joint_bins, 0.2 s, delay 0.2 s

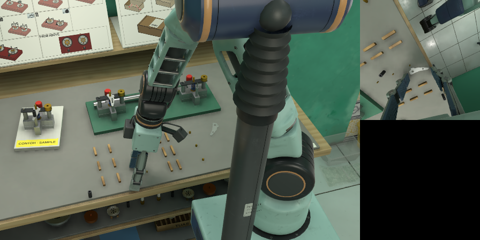R joints -66 21 -31 137 50 24 92, 294 256 31, 4 20 -98, -99 17 0, 65. Torso joints 300. Camera -565 379 979, 72 -20 -66, -24 -97 2

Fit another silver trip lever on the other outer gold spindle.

128 128 128 128 128 128 128 93 128
